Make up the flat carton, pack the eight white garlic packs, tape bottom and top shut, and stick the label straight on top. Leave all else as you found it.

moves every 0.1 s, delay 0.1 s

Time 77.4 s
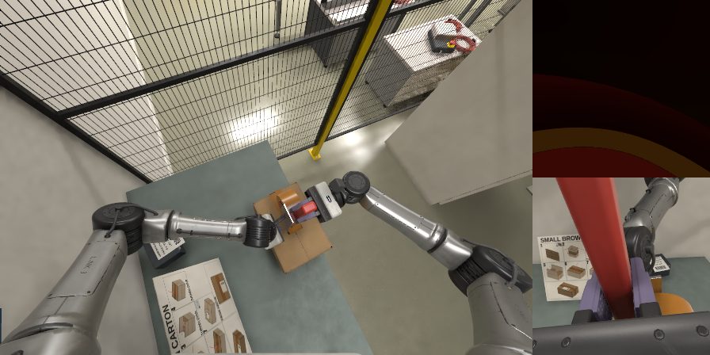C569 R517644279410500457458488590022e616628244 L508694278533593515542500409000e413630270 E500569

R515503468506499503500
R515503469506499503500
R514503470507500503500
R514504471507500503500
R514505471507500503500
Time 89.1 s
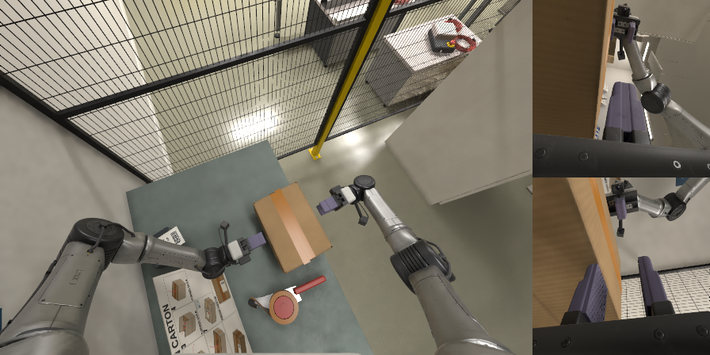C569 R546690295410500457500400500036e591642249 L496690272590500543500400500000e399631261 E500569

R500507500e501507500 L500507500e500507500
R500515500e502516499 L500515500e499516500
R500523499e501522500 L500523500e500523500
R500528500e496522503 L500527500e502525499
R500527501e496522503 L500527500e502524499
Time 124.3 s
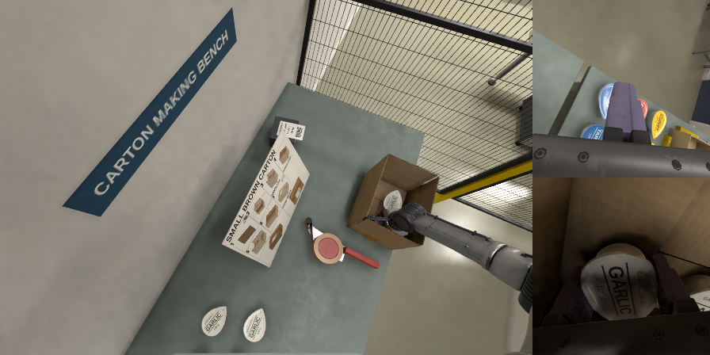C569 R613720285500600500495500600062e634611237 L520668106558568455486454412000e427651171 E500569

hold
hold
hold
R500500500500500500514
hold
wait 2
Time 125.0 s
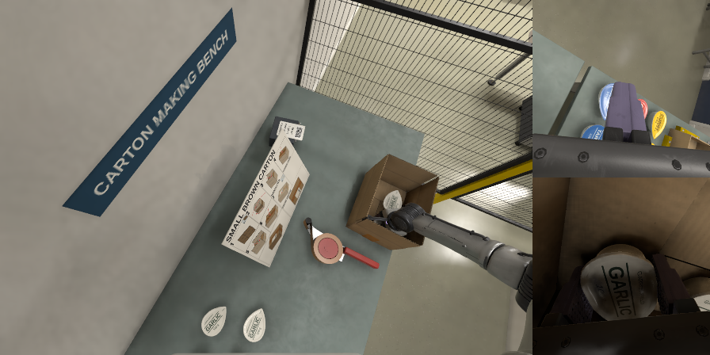C569 R612721285500600500495500600062e633612237 L520669106558568455486454412000e427651171 E500569

hold
hold
R500495500
R500486500
R501472500
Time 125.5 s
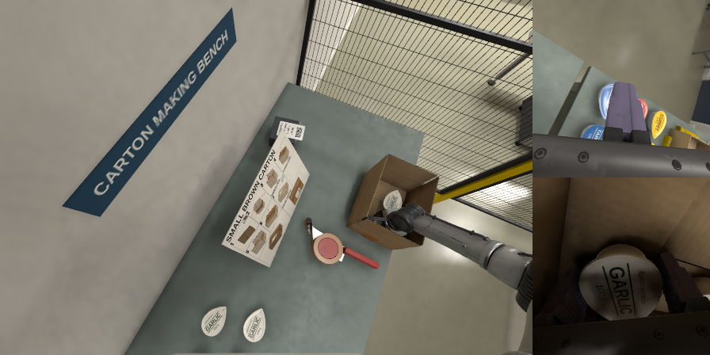C569 R612720285500600500495500600076e633611237 L520669106558568455486454412000e427651171 E500569

R501460500
R504454509
R511457525
R514456532
R512449528
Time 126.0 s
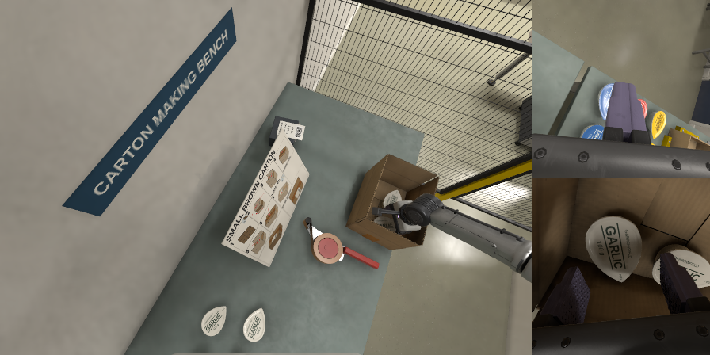C569 R615699291500600500495500600076e641598235 L520668106558568455486454412000e427651171 E500569

R505444514
R495442500500498500500
R479454486500495500500
R463475472500491500500e507484490
R451494463500488501500
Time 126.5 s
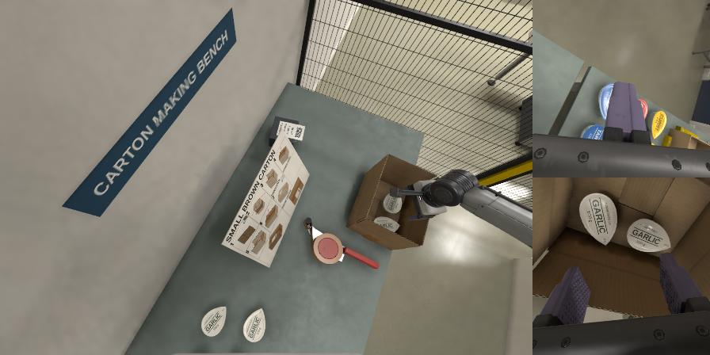C569 R614674294500600500492500600076e645588230 L520669106558568455486454412000e426651171 E500569

R447501460499487501500
R448503460499488500500
R448504461500488500500
R448507461500488500500
R448509461499488500500
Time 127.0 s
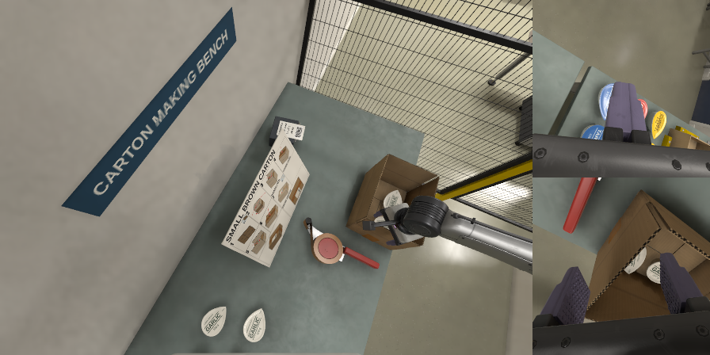C569 R588673275500600500471500596076e645589229 L520668106558568455486454412000e427651171 E500569

R448512462499488501500
R449514462500488501500e481534515
R450517462500488500500
R450518463500488500500
R450520463500488500500
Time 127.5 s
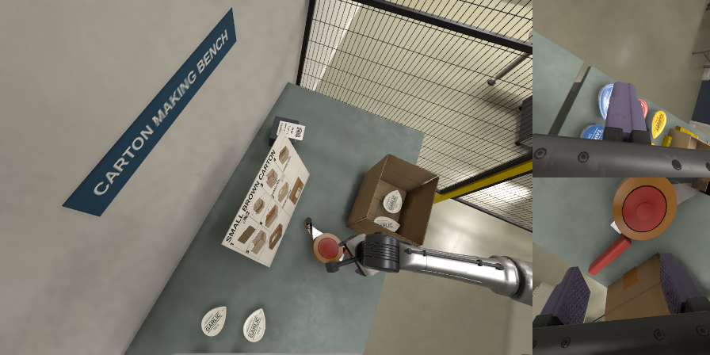C569 R562680255500600500451500587076e636607236 L520668106558568455486454412000e427651171 E500569

R451519463500488500500
R451519463500488500500e459545506
R451520463499488500500e456543505
R451520463499488500500e453542501
R451519463500488500500e451539497
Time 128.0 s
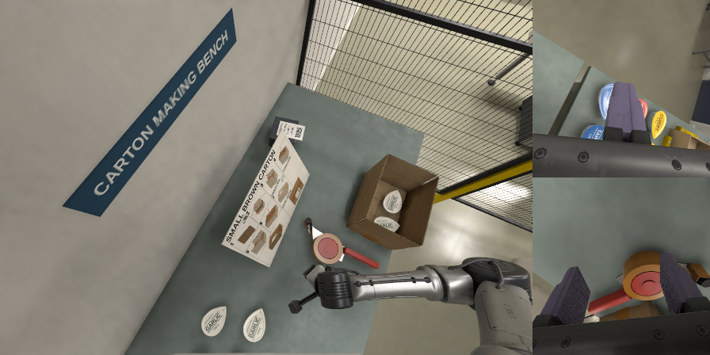C569 R536690236500600500433500574076e616631240 L520669106558568455486454412000e427651171 E500569

R451519463500488500500e449535495
R450519463500488500500e447532493
R451519463500488501500e446529490
R451519463500489501500e446525488
R452519463500489500500e446520486
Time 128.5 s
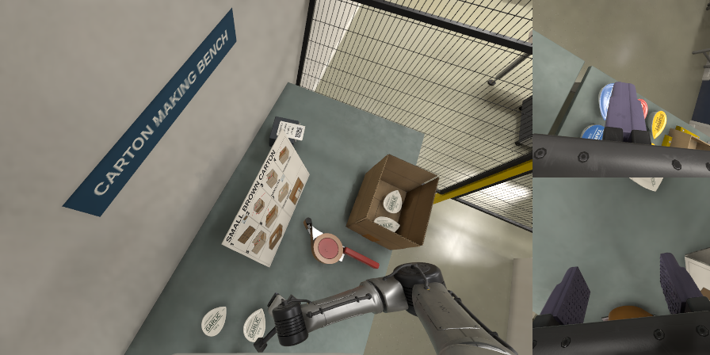C569 R510700216500600500419500558076e589649236 L520669106558568455486454412000e427651171 E500569

R452518464499489500500e446516484
R459516470499490500500e454512485
R471511478500492500500e467508488
R484506487e481503493
R493503495500498501500e493501497
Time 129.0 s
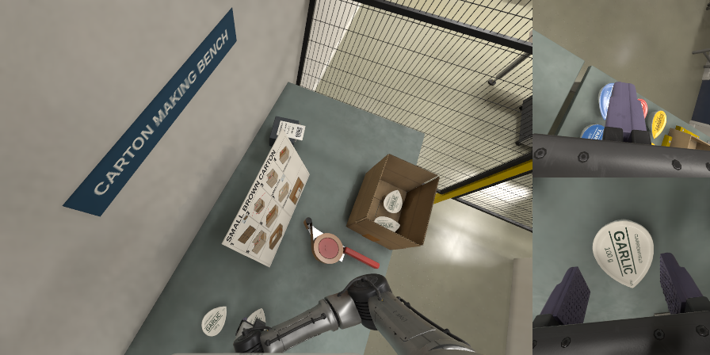C569 R488709200501600500409500542076e564657229 L520668106558568455486454412000e427651171 E500569

R499501499e499500500
R501500500
hold
R501505502500500500514
R504513505500499500500
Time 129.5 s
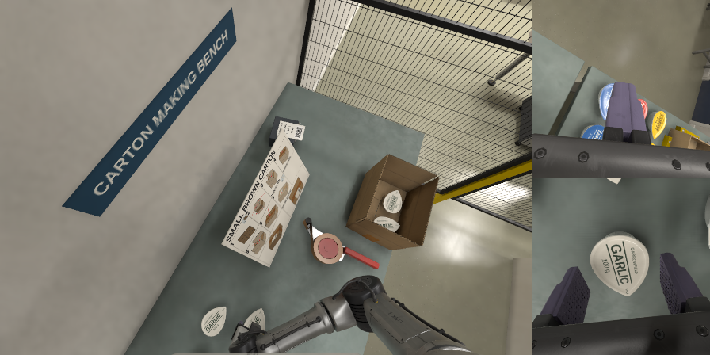C569 R487709199500600500409500541076e562657229 L520668106558568455486454412000e427651171 E500569

R506520505500498500500
R505524504
R502524501
R500521500e496500499
R499514500
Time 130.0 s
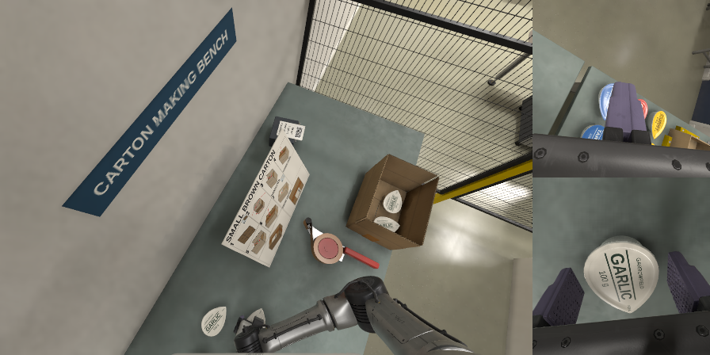C569 R489719200500600500408500539090e564657228 L520668106558568455486454412000e427651171 E500569

R500507501
hold
hold
hold
hold
hold
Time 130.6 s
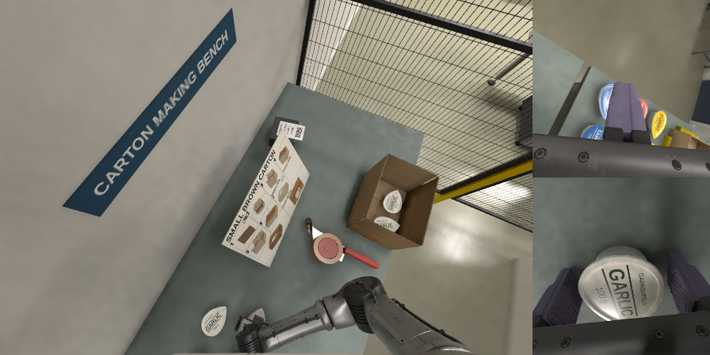C569 R488723200500600500408500539090e563657228 L520669106558568455486454412000e427651171 E500569

R499500500
hold
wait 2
R500499500500500500472
hold
R500500500
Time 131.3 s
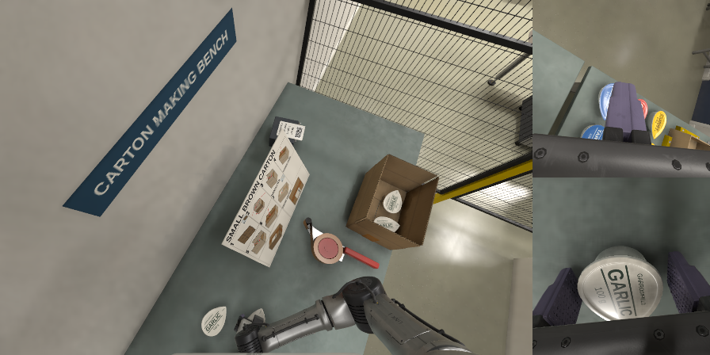C569 R488723200500600500408500539090e562657228 L520669106558568455486454412000e427651171 E500569

hold
hold
hold
hold
hold
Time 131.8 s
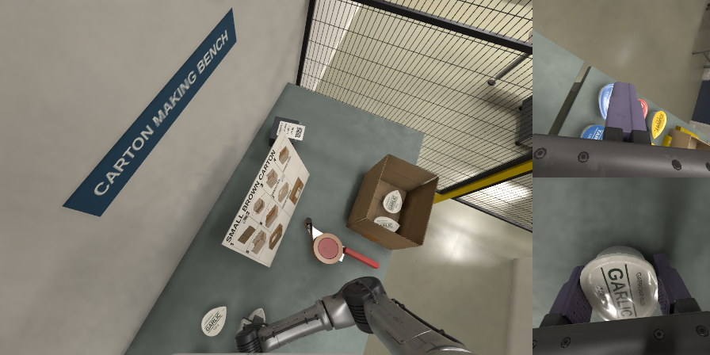C569 R488723200500600500408500539063e562657228 L520669106558568455486454412000e427651171 E500569

R500499500500500500497
R500490500
R501478501500500500496
R507462506500499500508e510497513
R515452514500497499500e517493521
R517463518500497499500e518492520
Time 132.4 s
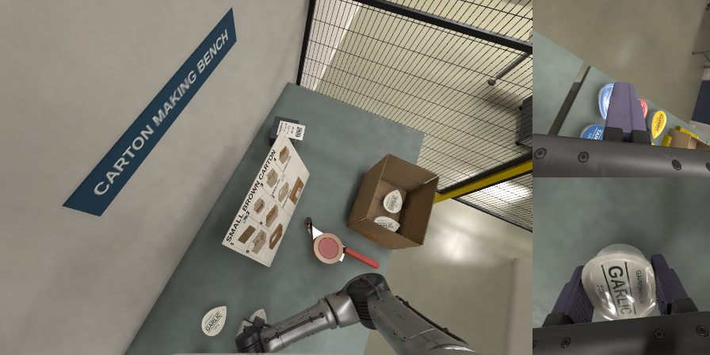C569 R490711202499600500408500538060e565656230 L520668106558568455486454412000e427651171 E500569

R511483511500498500500
hold
hold
hold
hold
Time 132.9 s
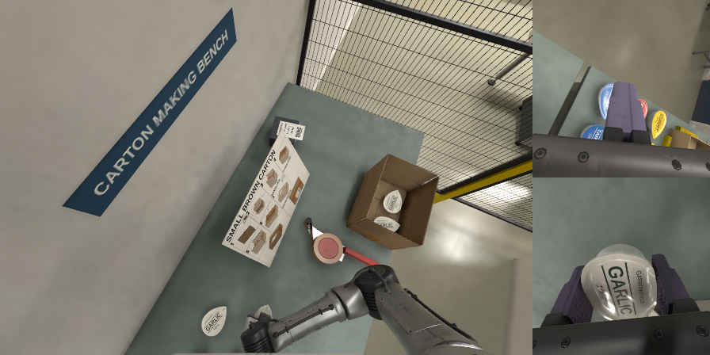C569 R494705206500600500407500536061e570654235 L520669106558568455486454412000e427651171 E500569

R514491512500498500500
R528482526500495500500
R541478538500493499500e540478531
R544479541500493499500e544472533
R545480542500493500500e548467531
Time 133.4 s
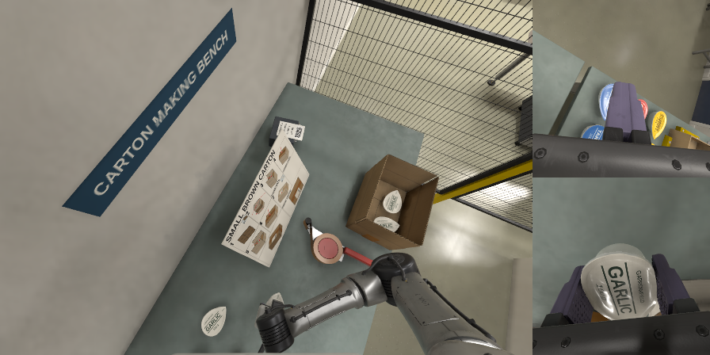C569 R508697219500600500404500528061e585646246 L520669106558568455486455412000e427651171 E500569

R546480543500492500500e550463527
R546480543500492500500e549459523
R545480543500492500500e548456518
R546480543500492499500e548453513
R546479543500492499500e546451508
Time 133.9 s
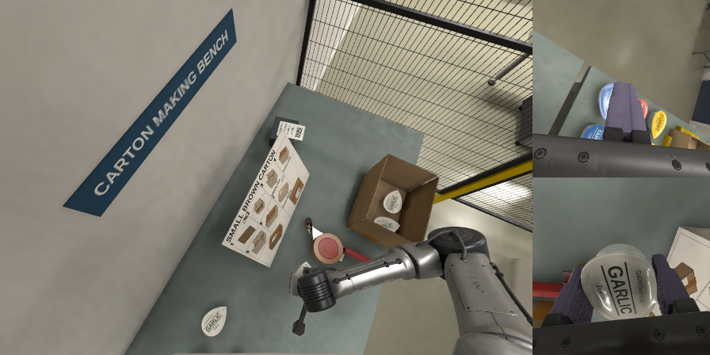C569 R530687239500600500401500515061e606629256 L520669106558568455486454412000e427651171 E500569

R546479543500492500500e544449502
R546479543500493500500e541449497
R546480543500493500500e537451491
R546481543500492500500e532453488
R546482543500492500500
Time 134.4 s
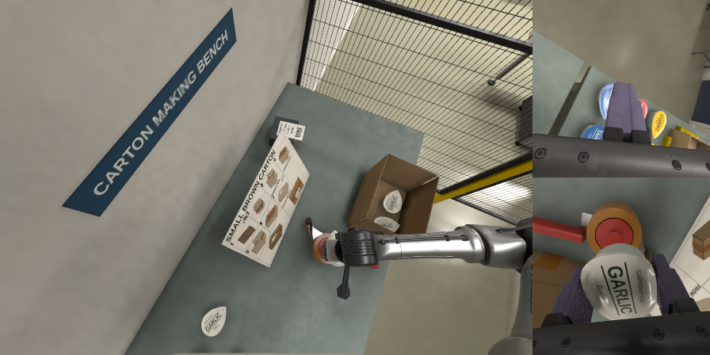C569 R553677261500600500400500501061e628604256 L520668106558568455486454412000e427651171 E500569

R546484543500492499500
R547487544500492499500
R548490545500492500500
R548493545501492500500
R548495545501492500500
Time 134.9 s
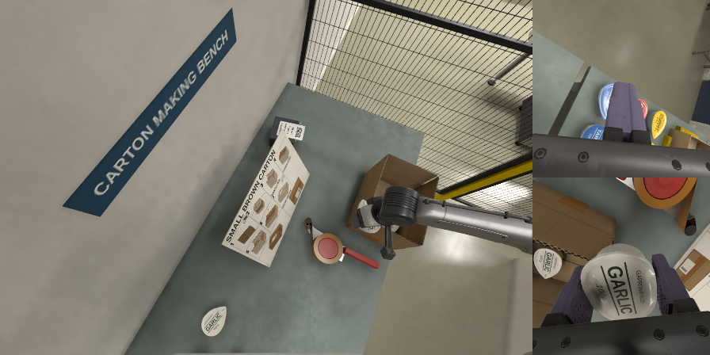C569 R581670286500600500401500485061e640584247 L520669106558568455486454412000e427651171 E500569

R547497545500491500500
R548498545500491500500
R548498545501492499500e498493507
R547501543501492499500
R539516537500493499500
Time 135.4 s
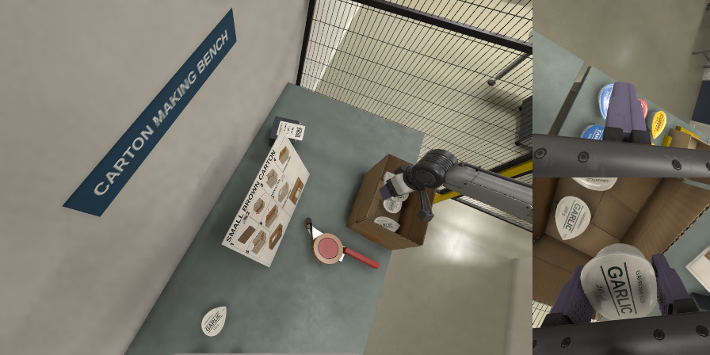C569 R603669307500600500404500472061e641581247 L520669106558568455486454412000e427651171 E500569

R529536528500495500500
R515553515500497500500
R506561506
R502558510e474533522
R503551518e468533526
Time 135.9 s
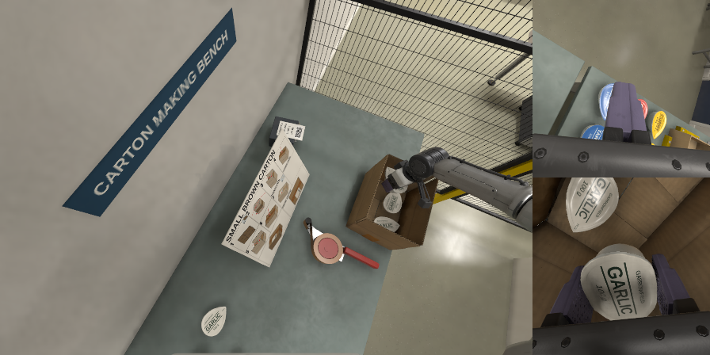C569 R614691318499600499406499466061e633591256 L520669106558568455486454412000e427651171 E500569

R503545520
R502545513
R500544505
R499541501
R499530500
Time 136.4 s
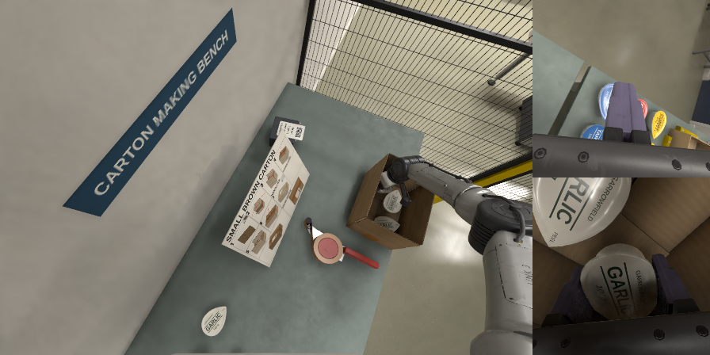C569 R616716325500600500406500466061e613613267 L520669106558568455486454412000e427651171 E500569

R499520499
R499509499
R499504499
hold
hold
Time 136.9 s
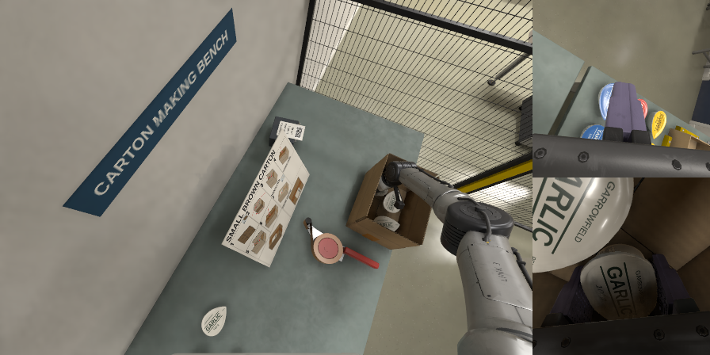C569 R615721325500600500406500466061e607617267 L520669106558568455486454412000e427651171 E500569

hold
hold
R500500500500500500514
hold
hold
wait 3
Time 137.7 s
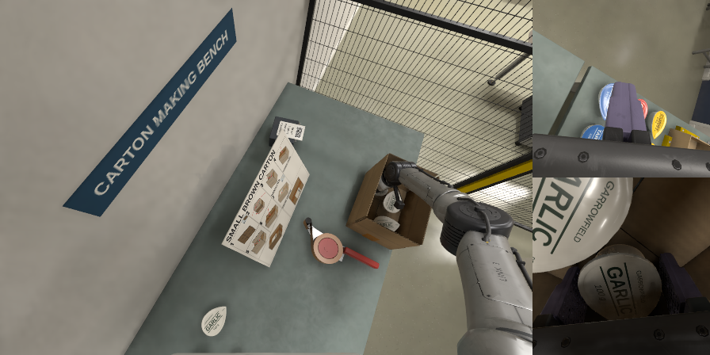C569 R615721325500600500406500466075e607618267 L520669106558568455486454412000e427651171 E500569

R500494500
R500484500
R501471500
R501459500e533463496
R498451493
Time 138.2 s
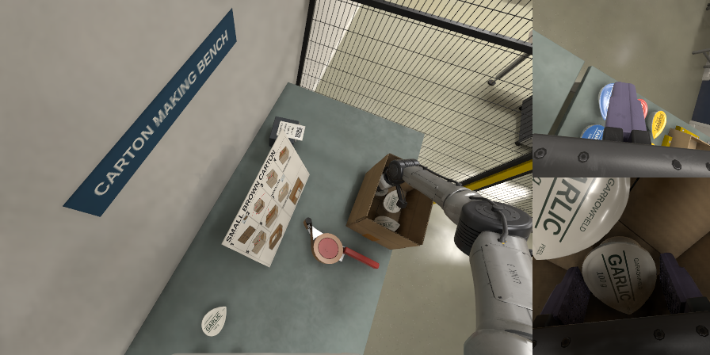C569 R615715325500600500406500466075e614612266 L520669106558568455486454412000e427651171 E500569

R495449480
R495446474
R496441483
R493441487500501500500e525464479
R485448480500503500500
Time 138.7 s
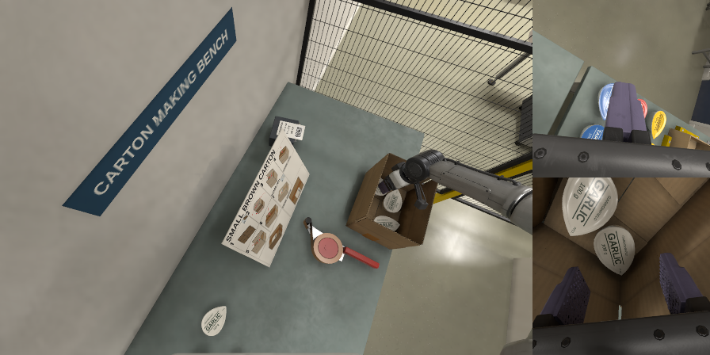C569 R613687317500600500406501466075e633590256 L520668106558568455486454412000e427651171 E500569

R475465466499505501500
R466485455499506501500
R461498449499507500500
R460502447499507500500
R460502447499507500500
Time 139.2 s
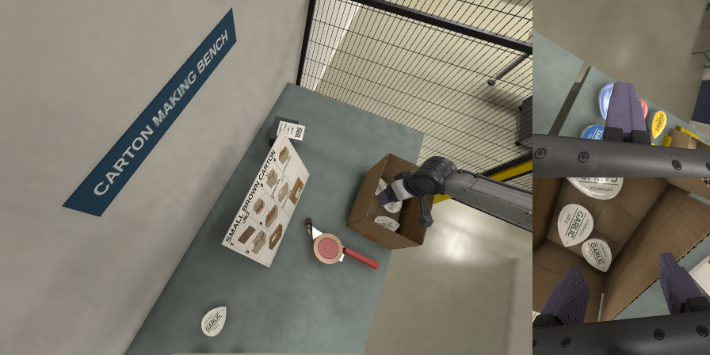C569 R598672296501600500403501476075e642582243 L520669106558568455486454412000e427651171 E500569

R460503447500508501500e501505494
R460504447500508501500
R461505448500508500500
R460508447499507500500
R460511447499507501500
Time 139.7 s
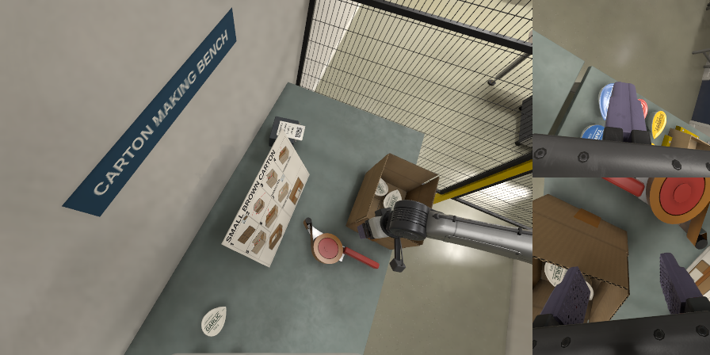C569 R580674272501600501401501488075e642585241 L520668106558568455486454412000e427651171 E500569

R461513448500507501500
R461515448500508500500
R461516449500508500500e477542510
R461516449499507500500
R462516449500507500500
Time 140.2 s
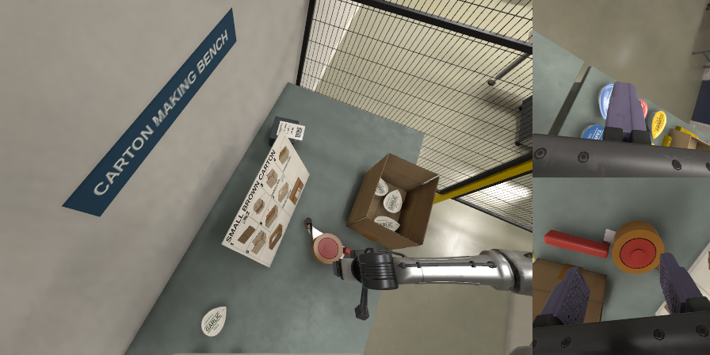C569 R559681245500600500400500501075e634603245 L520668106558568455486454412000e427651171 E500569

R462517449500508500500
R461517449500508501500e463552490
R461517449500507501500e460550486
R462516449500507500500e459548479
R462516448499507500500e458545472
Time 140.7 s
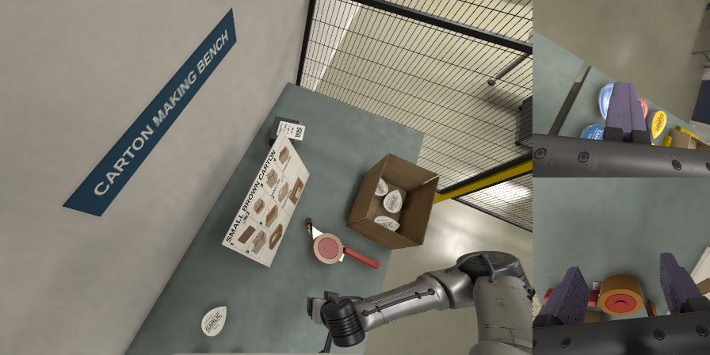C569 R539689219500600501401500515075e616630242 L520669106558568455486454412000e427651171 E500569

R462516449499507500500e458541468
R462516450500507500500e457536465
R462516449500507500500e457531462
R461516448500507500500e457525460
R462516449500507500500e458521458
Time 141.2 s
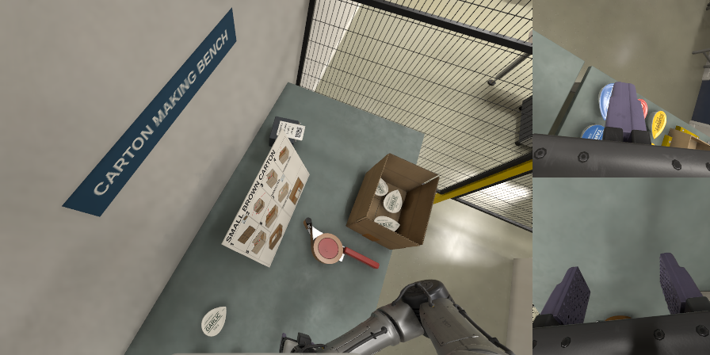C569 R519698192500600500404500528075e594650225 L520668106558568455486454412000e427651171 E500569

R462516449500507501500e459516458
R463516450500507501500e460512458
R463515451500507500500e460507459
R468513457499506500500e465504464
R476509468499505501500e474501474
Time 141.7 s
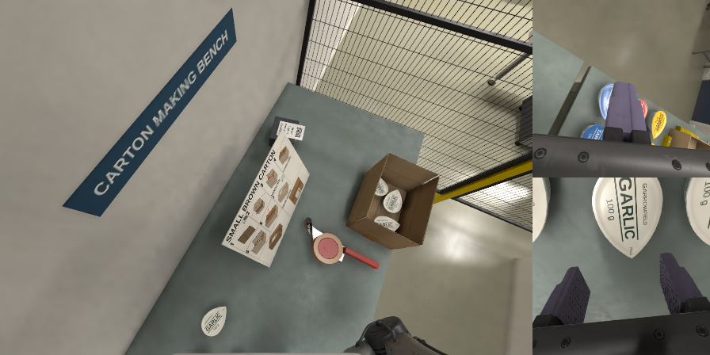C569 R499707166501600501408500540075e572658203 L520669106558568455486454412000e427651171 E500569

R487505482
R495502494500501500500
R499501499
hold
hold
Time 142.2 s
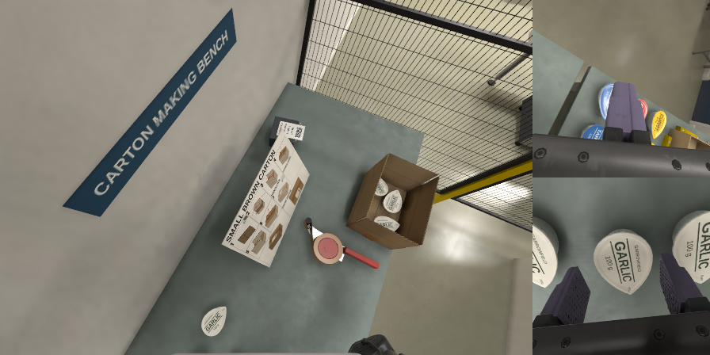C569 R492709157500600500410500544075e564658195 L520669106558568455486454412000e427651171 E500569

hold
R501508504500501500513
R502517506500502500500
R502524506
R501525503
R500523501e496501503
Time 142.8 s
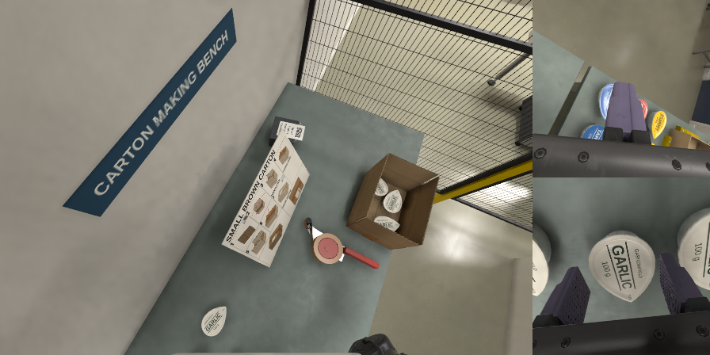C569 R493715158500600500411500546077e565658196 L520669106558568455486454412000e427651171 E500569

R500519500e496501503
R500511501
hold
hold
hold
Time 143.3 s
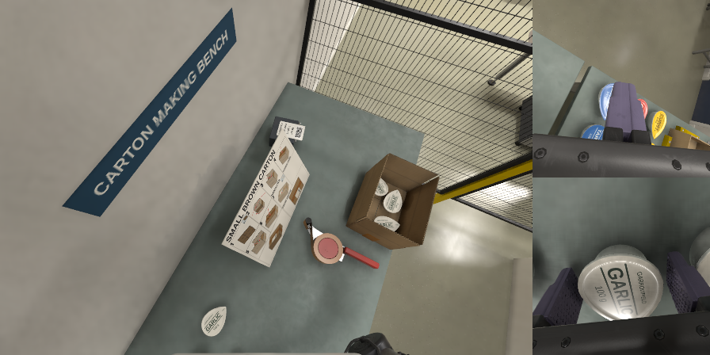C569 R493723159500600500411500546088e563659196 L520668106558568455486454412000e427651171 E500569

R500500500500500500473
hold
hold
hold
hold
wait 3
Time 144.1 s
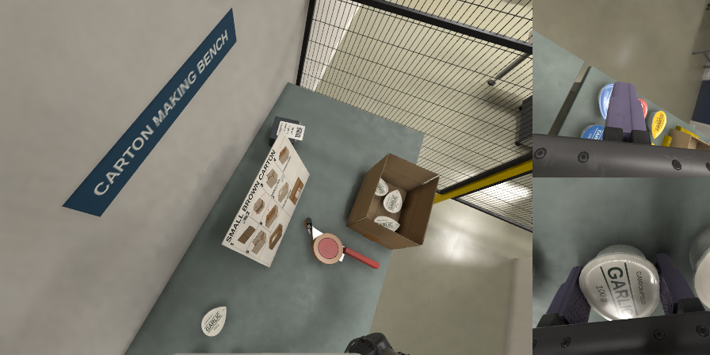C569 R493723159500600500411500546063e563659196 L520669106558568455486454412000e427651171 E500569

R500495500
R500485500
R503470504e509500504
R509455511500498500500e515499511
R518454525500496500500e523499520
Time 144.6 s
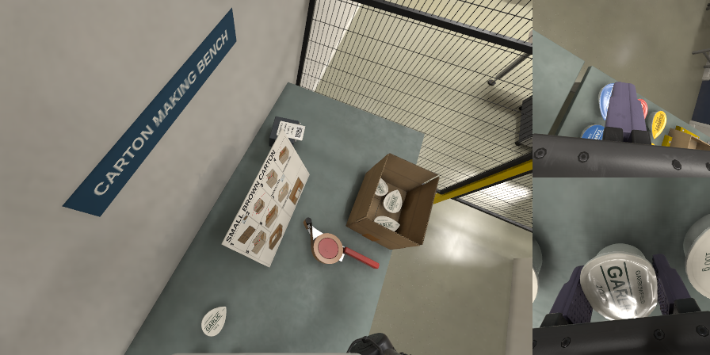C569 R494717159500600500411500546062e565659197 L520668106558568455486454412000e427651171 E500569

R528464538499495499500e531497530
R536475548499493498500e537494539
R538481552500492498500e540489543
R539484553500492499500e541485543
R539485552499493499500e542481543
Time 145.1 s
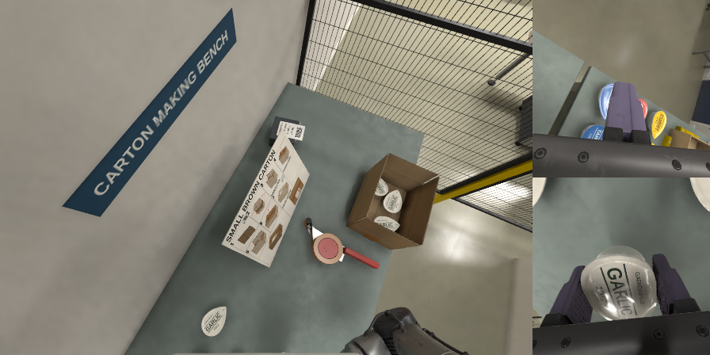C569 R510698181501600499406502535062e586654217 L520669106558568455486455412000e427651171 E500569

R539485552499493499500e541477541
R538484552500492499500e541472539
R538484552500492498500e541467537
R539484552499492498500e541462534
R539484552499492499500e541457531
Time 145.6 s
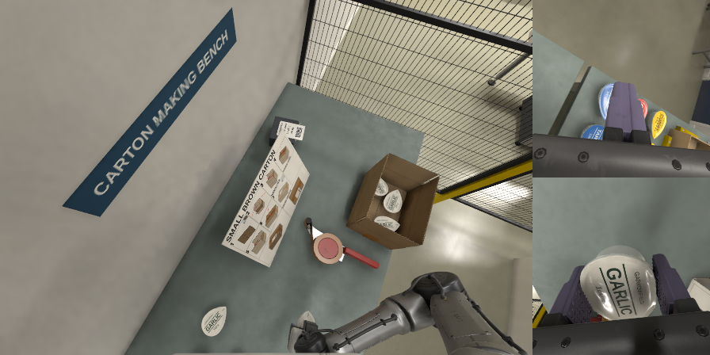C569 R528691205503600498403504523062e603643233 L520668106558568455486454412000e427651171 E500569

R539484552499493499500e541454526
R538484552499493499500e538451520
R538485551499492499500e536450514
R538484552500492499500e533449509
R539484552500493498500e530451504
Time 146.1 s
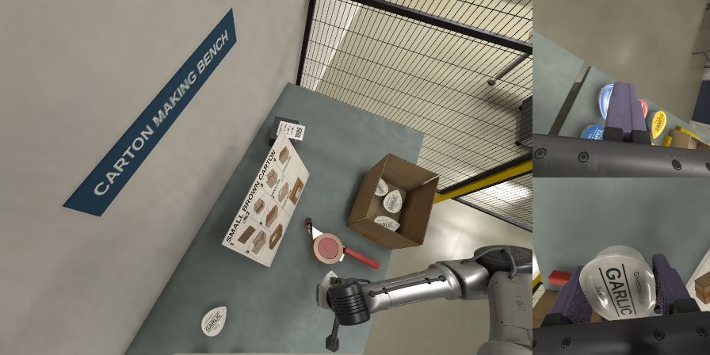C569 R548683232505600496401506509062e624618246 L520668106558568455486454412000e427651171 E500569

R539484552499493498500e526454500
R539484552499492499500e522457497
R539484552500492499500
R539485552500492500500
R540488551500492500500
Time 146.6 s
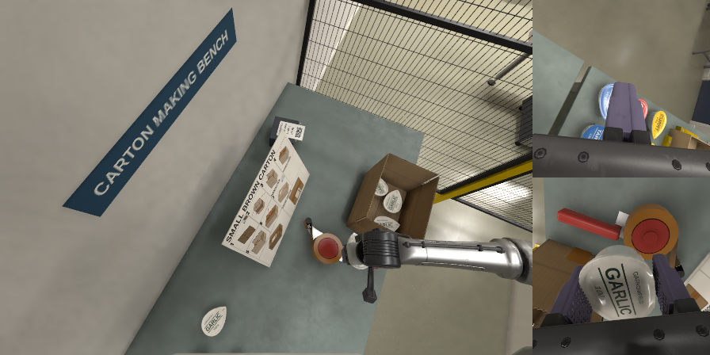C569 R568674259508600496400508495062e638595245 L520669106558568455486454412000e427651171 E500569

R541490551500491501500
R542492551501491502500
R542494551501491503500
R543495550501490503500
R543496551502490503500e500490505
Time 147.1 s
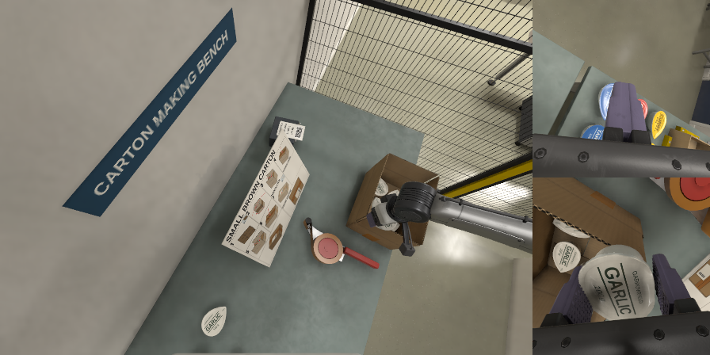C569 R590670285505600497402505480062e642584241 L520669106558568455486454412000e427651171 E500569

R540505546502491503500
R534521539501492502500
R522540526501494502500
R509556512
R498561498
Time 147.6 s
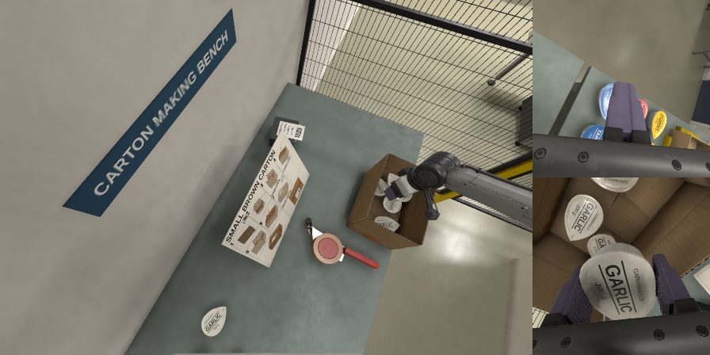C569 R608677307500600500406500466062e640585247 L520669106558568455486455412000e427651171 E500569

R488557487500500499500e484528513
R485550484e485525510
R488547487e484526508
R493544491e483526507
R496542495e481526508
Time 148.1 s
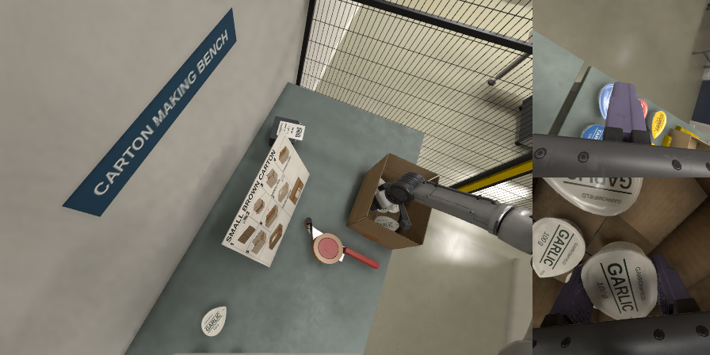C569 R605705303500600500406500465062e631600254 L520668106558568455486454412000e427651171 E500569

R498534498
R499524500
R500513501
R501505500
hold
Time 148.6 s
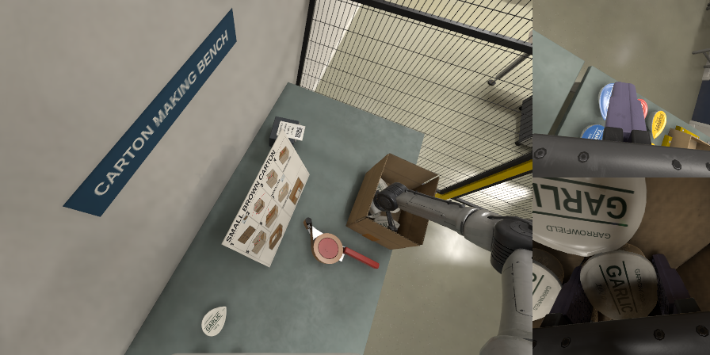C569 R603721302500600500406500465062e624610256 L520669106558568455486454412000e427651171 E500569

hold
hold
hold
hold
hold
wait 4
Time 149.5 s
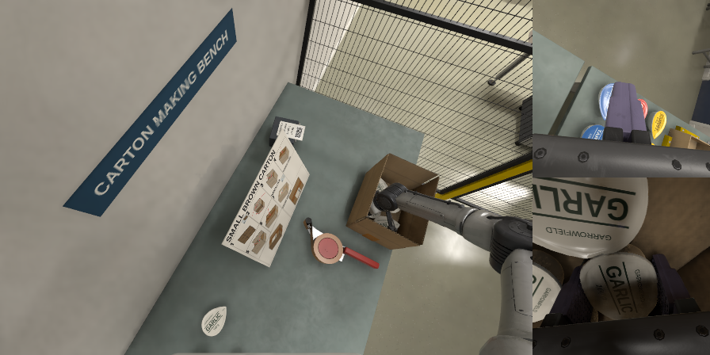C569 R604721302500600500406500465062e624610256 L520669106558568455486454412000e427651171 E500569

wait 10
R500500500500500500513
hold
hold
hold
hold
hold
R500497500
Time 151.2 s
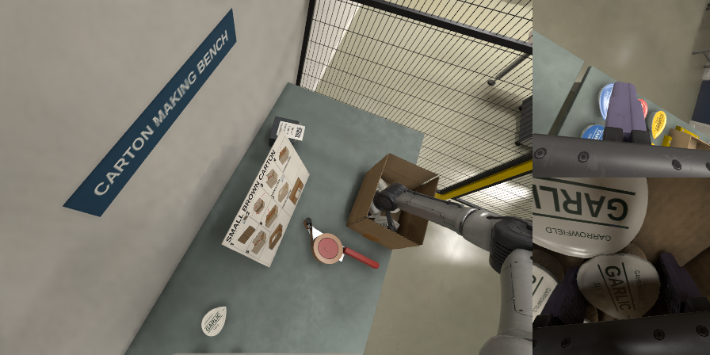C569 R604721302500600500406500465075e623610256 L520669106558568455486454412000e427651171 E500569

R500488500
R500477501
R500463501
R503454503
R511449511
